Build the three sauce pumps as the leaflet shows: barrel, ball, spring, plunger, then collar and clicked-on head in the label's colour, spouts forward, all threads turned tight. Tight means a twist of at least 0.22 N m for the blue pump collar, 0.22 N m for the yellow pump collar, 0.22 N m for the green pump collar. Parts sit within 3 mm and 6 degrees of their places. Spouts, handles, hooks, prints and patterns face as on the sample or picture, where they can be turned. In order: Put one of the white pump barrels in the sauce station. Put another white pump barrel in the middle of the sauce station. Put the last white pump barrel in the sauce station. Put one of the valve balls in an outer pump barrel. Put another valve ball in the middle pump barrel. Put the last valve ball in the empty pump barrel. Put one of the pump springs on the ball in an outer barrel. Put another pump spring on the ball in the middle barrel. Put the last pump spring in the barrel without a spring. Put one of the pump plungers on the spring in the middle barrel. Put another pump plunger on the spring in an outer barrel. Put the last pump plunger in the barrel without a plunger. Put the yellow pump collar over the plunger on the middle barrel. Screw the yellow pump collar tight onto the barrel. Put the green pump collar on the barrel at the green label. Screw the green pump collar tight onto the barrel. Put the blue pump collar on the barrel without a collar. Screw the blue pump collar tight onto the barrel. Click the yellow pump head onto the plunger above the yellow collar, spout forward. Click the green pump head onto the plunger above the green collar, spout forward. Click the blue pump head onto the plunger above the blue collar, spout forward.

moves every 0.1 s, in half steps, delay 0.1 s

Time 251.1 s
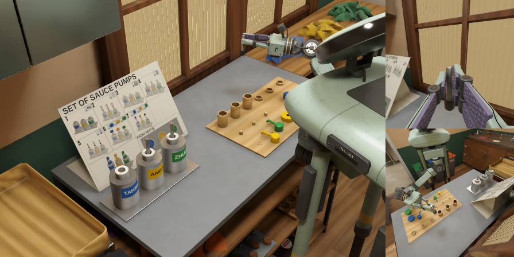C537 R545690642403494524525500597010e645750568

B497506501
B495510502
B493514503
B491518504
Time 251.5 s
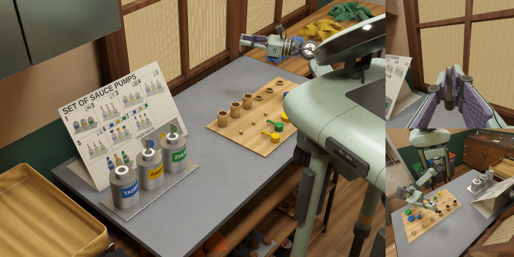C537 R542691639403494524524500597010e642750565

B490521505
B489524506
B487527506
B485529506
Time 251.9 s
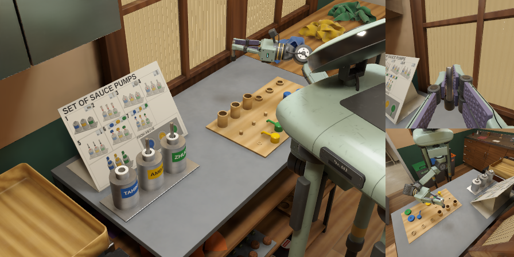C537 R533691628403494522522500597010e634750556

R500498500 B484532507
B483535508
B482537509
B481539509
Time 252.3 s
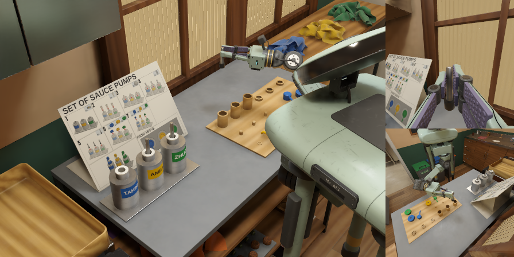C537 R520691613402494520520500598010e623749543

B480541509
B480542509
B479544510
B478545511
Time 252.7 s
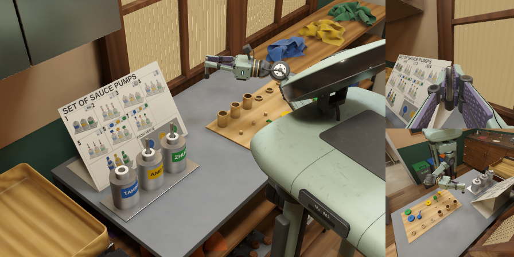C537 R505690594402494517518500598010e610749527

B477546511
B477547511
B478546510
B477547510
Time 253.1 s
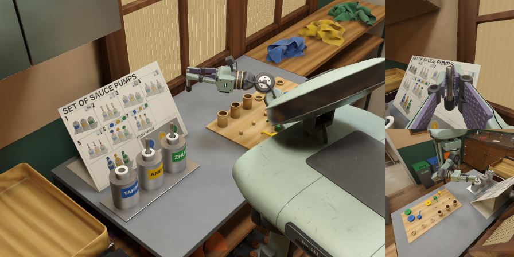C537 R489691572401494514514500599010e596749509

B477546510
B478545511
B478545511
B479543510
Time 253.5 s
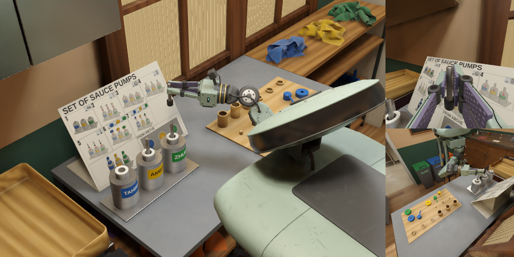C537 R474690550401494511511500599010e582749490

B479542509
B480541509
B481539509
B483536508
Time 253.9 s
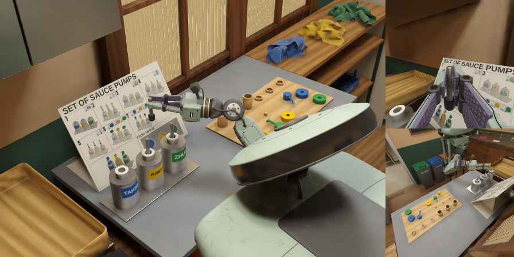C537 R461690530401494509509500600010e571749473

B484534507
B485532507
B486529507
B488525506
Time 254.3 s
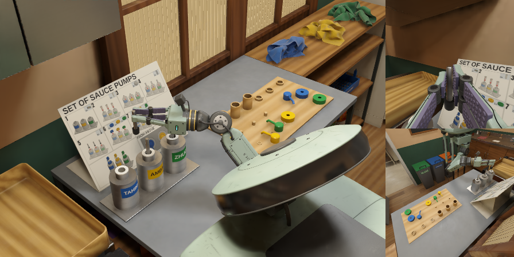C537 R451690514400494507507500600010e563749460

B489522505
B491519504
B492515504
B494512503
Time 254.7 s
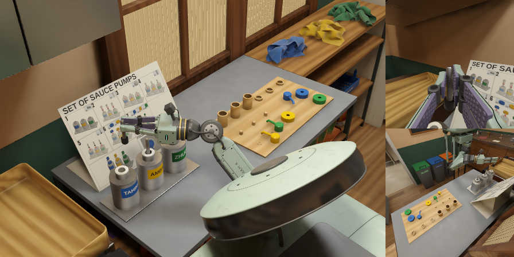C537 R445690504400494505505500600010e558749451

B496509502
B498505501
hold
hold
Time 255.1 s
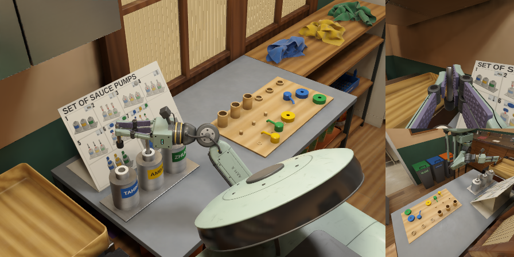C537 R444690501400494505505500600010e556749449

hold
hold
R498518494
R499540488
